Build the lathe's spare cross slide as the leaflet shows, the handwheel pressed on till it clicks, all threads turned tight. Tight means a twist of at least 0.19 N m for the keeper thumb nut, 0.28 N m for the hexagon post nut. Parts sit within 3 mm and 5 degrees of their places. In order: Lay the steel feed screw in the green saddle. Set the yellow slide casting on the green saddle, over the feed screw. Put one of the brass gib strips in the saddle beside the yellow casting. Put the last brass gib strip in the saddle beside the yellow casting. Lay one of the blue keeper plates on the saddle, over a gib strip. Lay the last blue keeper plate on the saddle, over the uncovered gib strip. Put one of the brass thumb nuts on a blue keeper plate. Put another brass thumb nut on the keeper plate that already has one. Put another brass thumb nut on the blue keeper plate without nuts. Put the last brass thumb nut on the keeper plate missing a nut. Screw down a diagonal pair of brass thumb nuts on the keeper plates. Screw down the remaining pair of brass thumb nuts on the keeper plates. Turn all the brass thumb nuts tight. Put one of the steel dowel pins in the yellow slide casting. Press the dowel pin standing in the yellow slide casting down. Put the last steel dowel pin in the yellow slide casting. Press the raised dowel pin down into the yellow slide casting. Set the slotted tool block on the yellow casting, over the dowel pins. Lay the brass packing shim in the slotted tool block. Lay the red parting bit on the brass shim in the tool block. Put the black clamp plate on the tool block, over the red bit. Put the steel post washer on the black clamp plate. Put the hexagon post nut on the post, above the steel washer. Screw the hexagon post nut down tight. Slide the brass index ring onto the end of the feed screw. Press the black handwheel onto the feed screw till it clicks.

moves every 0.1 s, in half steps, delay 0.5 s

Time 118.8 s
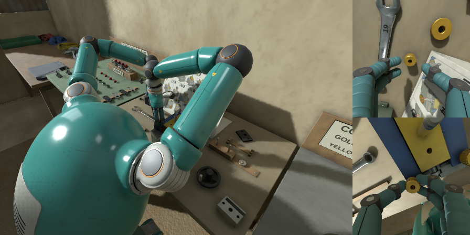C537 R479623409500600501526501403015t500484645i512516645m488516646e537541367 L467638470501600500548499588035t500527645i512475646m488475647e395563475

R500502497500604500500e499498498
R500502497500606500500e500502500
R498502497500606500500
R499502498500598500500
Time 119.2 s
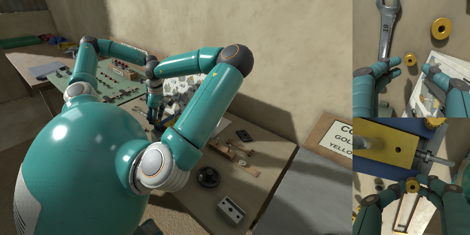C537 R480623409500600501448501414015t500484646i512516646m488516646e537541367 L467638470501600500548499588035t500527645i512475646m488475647e395563475

R499502498502560499500
R499502498500520500500
hold
R500502500500500500500
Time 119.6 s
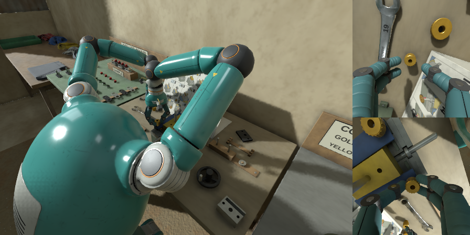C537 R480623408500600501403500477015t500484645i512516645m488516646e537541366 L467638470501600500548499588035t500527645i512475646m488475647e395563475

hold
Rt500512496i500493498m500491497
R500498500t500504499i500498499m500497499
R500494500t500499500i500501500m500501500
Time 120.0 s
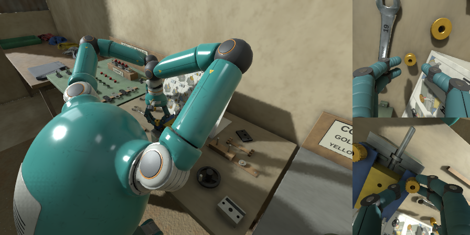C537 R480623408500600501401500514015t500484645i512516645m488516646e535538365 L467638470501600500548499588035t500527645i512475646m488475647e395563475

R500494500t500498500i500502500m500502500
Rt500497500i500503500m500503500
Rt500497500i500504500m500503500
Ri500503500m500503500
Rt500497499i500501500m500501500
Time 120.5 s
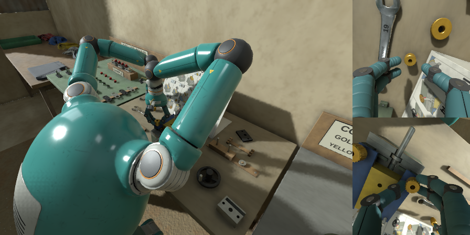C537 R480623408500600501401500515015t500484646i512516646m488516646e535538365 L467638470501600500548499588035t500527645i512475646m488475647e395563475

Rm500501500
R500498500 L500504500
R500482500t500499500i500501500 L500520500
R501466502 L499536498
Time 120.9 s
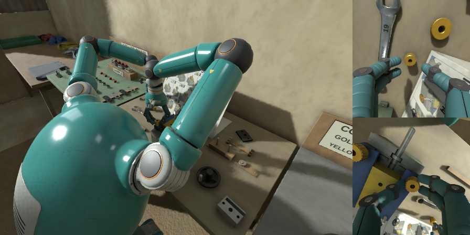C537 R480622408500600501401500514021t500481646i512519646m488519646e535537364 L467638470501600500548499588035t500527645i512475646m488475647e395563475

R500460500 L499540498
R500466500 L500532500
R500480500 L500518500
hold
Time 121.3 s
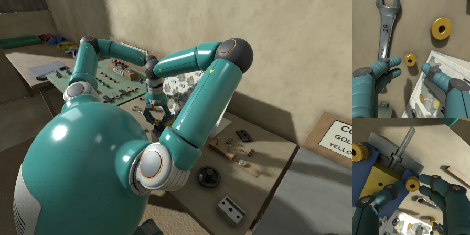C537 R480622408500600501401500514026t500478645i512521646m488521646e535537364 L467638470501600500548499588035t500527645i512475646m488475647e395563475

hold
hold
Lt500495500i500504501m500505500
hold
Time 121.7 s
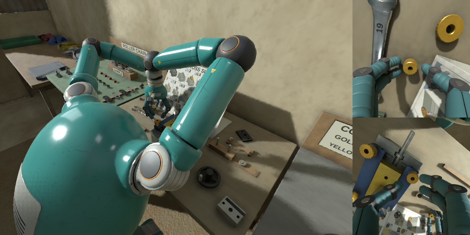C537 R480614408500600501401500514027t500477645i512522646m488521646e535535361 L467646470500600500548499588035t500527645i512475646m488475647e396566476

Lt500495500i500504500m500505500
Lt500495500i500506500m500506500
Lt500495500i500506500m500505500
Lt500495500i500505500m500506500
Lt500500501i500506500m500506500
Lt500501500i500503500m500501500
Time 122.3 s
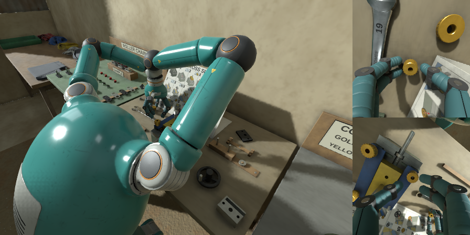C537 R480613408500600501401500514027t500477645i512522646m488521646e535535361 L467646470501600500548499588029t500523645i512477647m488478647e396566476

Lt500493497i500505498m500505498
Lt500486494i500508496m500508496
Lt500481492i500511495m500512495
Lt500483493
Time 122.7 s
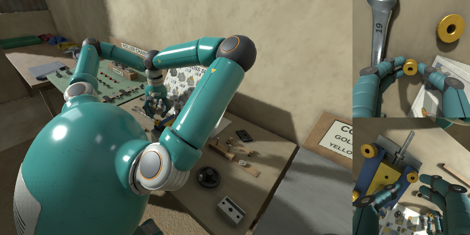C537 R480613408500600501401500514027t500477645i512522646m488521646e535535361 L467646470501600500548499588019t500519646i512483647m488483647e396566476

R511498492500496500500 L500484500i500512496
R534498475500488500500 L502454499t500485494
R557498459500480500500 L515432484500484503500
R575498446500476500500 L537424456500458503500e535460490
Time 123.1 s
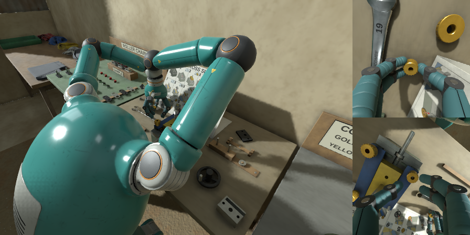C537 R480613408500600501401500514027t500477645i512522646m488521646e535535361 L467646470501600500548499588016t500518645i512485647m488485647e396566476

R584498439500472500500e577538422 L555430436500440500500e558454488
R585498436500470500500e577552419 L563442427500430500500e570454484
R576498445500474500500 L567448422500424500500
R563498454499478498500 L567450419500422500500
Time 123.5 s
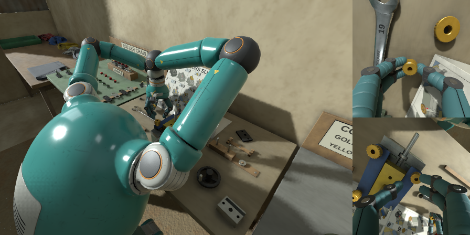C537 R483613406500600501400500510027t500477645i512522646m488521646e538535358 L467642470501600500548499588014t500516645i512484647m488485647e395565476

R541498468499484498500 L569450418500420500500
R518500487 L569456421500422500500e579450453
L560474429499430498500
L549502442500442497500
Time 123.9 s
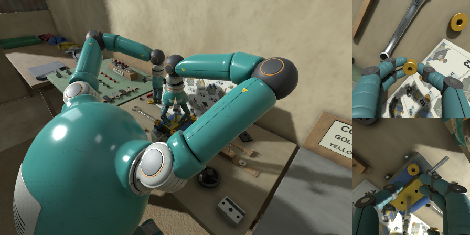C537 R501612393500600502401500489027t500477645i512522646m488521646e555543341 L478627457500600500509500600014t500516645i512484647m488485647e407556473

L532516462500462500500
L514510485500482500500
hold
hold
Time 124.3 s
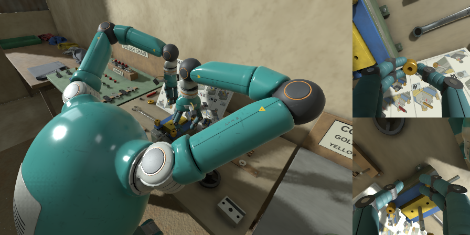C537 R511612386500600502403500478027t500477645i512522646m488521646e561548330 L493616440499600500452499588014t500516645i512484647m488485647e425545465

hold
hold
L500502500498500497500
L498506501495500494500
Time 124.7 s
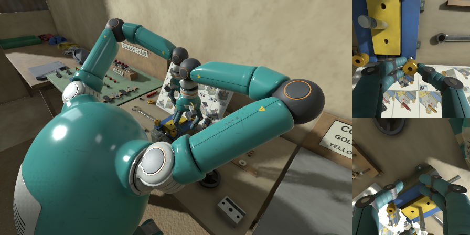C537 R511612386500600501402501478027t500477645i512522646m488521646e561548330 L501617431499600500428499569014t500516645i512484647m488485647e435542459

L498508501
L498508501498500497500
L500510500
L500510500
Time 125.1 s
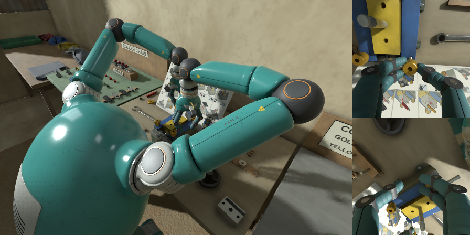C537 R511612386500600501402501478027t500477645i512522646m488521646e561548330 L501617431500600500427500569014t500516645i512484647m488485647e435542460

L500510500
L500510500
L500510500
L500510500
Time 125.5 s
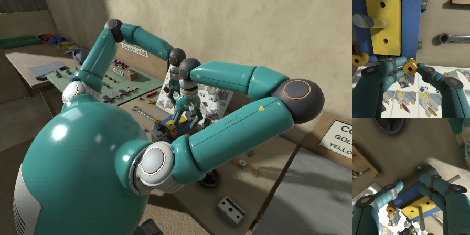C537 R511612386500600501402501478027t500477645i512522646m488521646e561548330 L501619431504600498427504569014t500516645i512484647m488485647e433543461

L500508500
hold
R500500500
hold
